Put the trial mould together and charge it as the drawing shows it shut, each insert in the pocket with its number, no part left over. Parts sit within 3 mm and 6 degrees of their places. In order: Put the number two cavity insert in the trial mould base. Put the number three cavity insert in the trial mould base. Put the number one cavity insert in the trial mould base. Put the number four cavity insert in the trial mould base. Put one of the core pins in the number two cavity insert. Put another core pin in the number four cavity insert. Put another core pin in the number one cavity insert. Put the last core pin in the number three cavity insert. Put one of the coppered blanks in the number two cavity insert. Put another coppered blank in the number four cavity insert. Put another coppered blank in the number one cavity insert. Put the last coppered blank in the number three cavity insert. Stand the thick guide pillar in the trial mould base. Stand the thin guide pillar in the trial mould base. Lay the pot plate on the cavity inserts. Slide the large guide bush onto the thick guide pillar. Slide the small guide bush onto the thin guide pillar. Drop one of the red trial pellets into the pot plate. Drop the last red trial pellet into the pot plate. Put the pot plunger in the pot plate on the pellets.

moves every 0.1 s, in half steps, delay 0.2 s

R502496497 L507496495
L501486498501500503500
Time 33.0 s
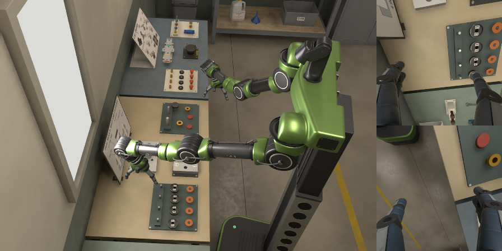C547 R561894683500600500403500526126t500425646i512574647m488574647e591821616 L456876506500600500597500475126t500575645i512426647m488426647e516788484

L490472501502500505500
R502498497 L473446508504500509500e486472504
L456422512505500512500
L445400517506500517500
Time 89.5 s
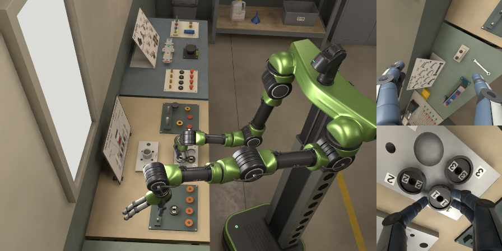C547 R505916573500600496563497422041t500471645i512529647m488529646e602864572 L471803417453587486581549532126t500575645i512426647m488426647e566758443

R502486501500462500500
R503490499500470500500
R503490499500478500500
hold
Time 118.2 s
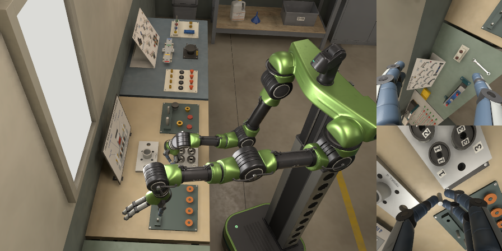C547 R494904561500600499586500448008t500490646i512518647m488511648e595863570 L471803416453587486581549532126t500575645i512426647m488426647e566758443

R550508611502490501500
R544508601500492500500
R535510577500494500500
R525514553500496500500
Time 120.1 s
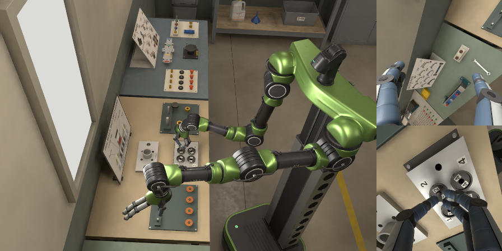C547 R506909589504600495589495455008t500490646i512518647m488511648e606865574 L471803416453587486581549532126t500575645i512426647m488426647e566758443

R503504499
R503504499
R503506499
R503508499
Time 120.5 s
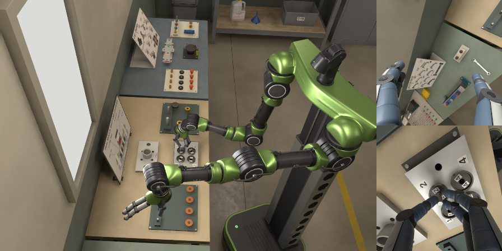C547 R506911589504600494589493455008t500490646i512518647m488511648e605865575 L471803417453587486581549532126t500575645i512426647m488426647e566758443

R503510499
R502512501
R502512501
R502512501
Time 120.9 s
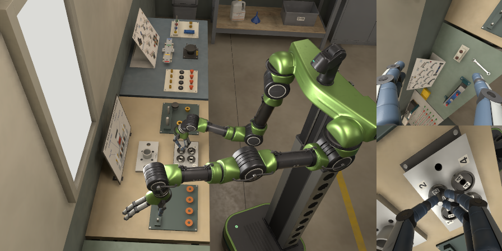C547 R506912589504600494589493455008t500490646i512518647m488511648e605865575 L471803417453587486581549532126t500575645i512426647m488426647e566758443

R503508499
R503504499
hold
hold
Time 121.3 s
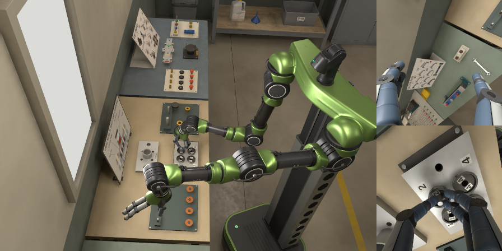C547 R506914589504600494589493455008t500490646i512518647m488511648e605865575 L471803417453587486581549532126t500575645i512426647m488426647e566758443

hold
Rt500499500m500498499
Rt500499500m500499500
Rt500499500i500502500m500501500
Rt500498500i500503500m500503500
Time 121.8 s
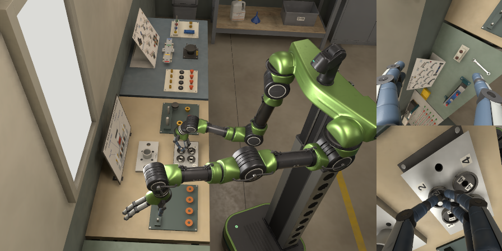C547 R506914589504600494589493455009t500489646i512518647m488512648e605865575 L471803417453587486581549532126t500575645i512426647m488426647e566758443

Rt500497500i500505500m500504500
Rt500493500i500505500m500508499
Ri500502500m500505499
Ri500498500m500503499
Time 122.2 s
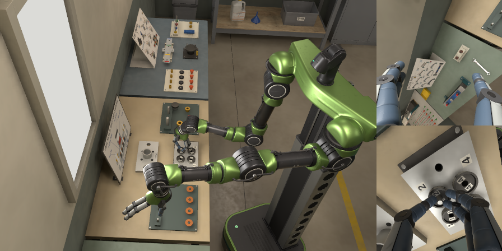C547 R506914589504600494589493455017t500485646i512522647m488516648e605865575 L471803417453587486581549532126t500575645i512426647m488426647e566758443

R502496501i500495500m500500499
R502488501
R499478493
R495468476
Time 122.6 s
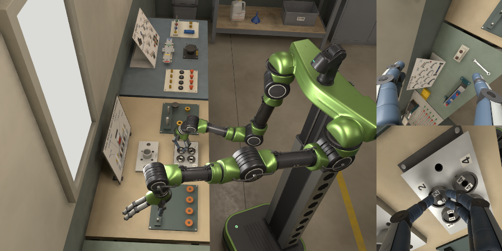C547 R506914589504600494589493455021t500481646i512519647m488518647e605865575 L471803417453587486581549532126t500575645i512426647m488426647e566758443

R486466451502500501500
R476470420
R468476394502500501500
R462480380501500503500
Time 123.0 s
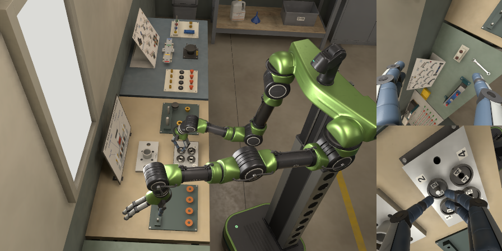C547 R504909583504600495589494455020t500481646i512518647m488518646e603864574 L471803417453587486581549532126t500575645i512426647m488426647e566758443

R461484374503500504500
R462488373
R462490373503500502500
R459492373
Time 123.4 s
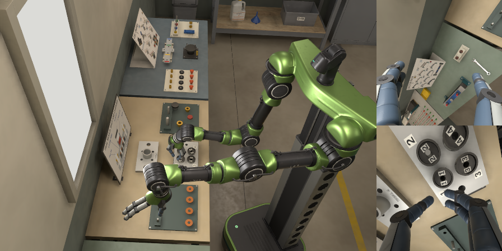C547 R497906562503600496589496455020t500481646i512518647m488518646e596863570 L471803416453587486581549532126t500575645i512426647m488426647e566758443

R459496373502500501500
R459500373501500503500
R462502373503500504500
R462504373
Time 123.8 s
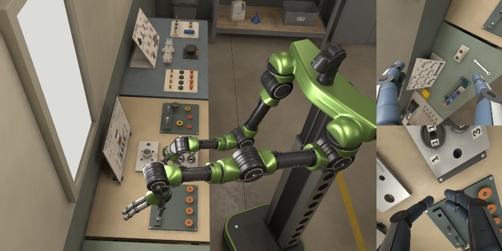C547 R491906543502600498589497455020t500481646i512518647m488518646e588861565 L471803416453587486581549532126t500575645i512426647m488426647e566758443

R462506375
R463508383501500503500
R469510400
R478512425501500503500
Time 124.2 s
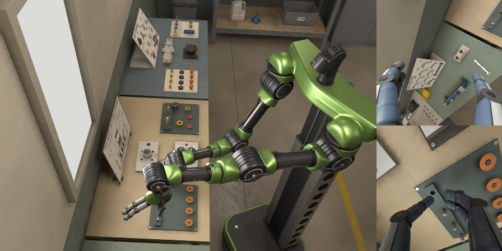C547 R483907519501600499589499455020t500481646i512518647m488518646e575853552 L471803416453587486581549532126t500575645i512426647m488426647e566758443

R487512454
R495512476
R500508491
R501504498500500500500
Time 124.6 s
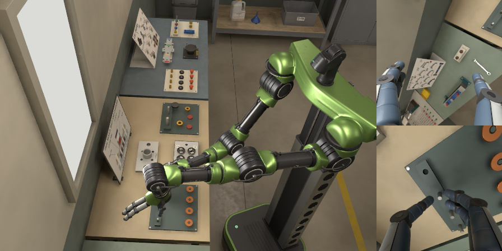C547 R479910509500600500589500455020t500481646i512518647m488518646e570848545 L471803416453587486581549532126t500575645i512426647m488426647e566758443

hold
hold
hold
hold
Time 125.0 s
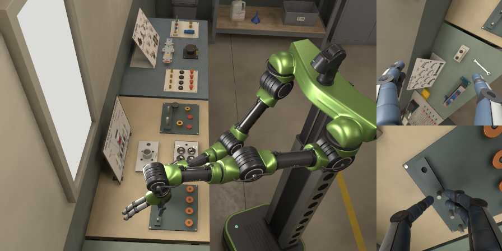C547 R479910508500600500589500455020t500481646i512518647m488518646e569848545 L471803416453587486581549532126t500575645i512426647m488426647e566757443

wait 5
R503498502
hold
hold
hold
R501512503
R501522503
R501530503
R502526501
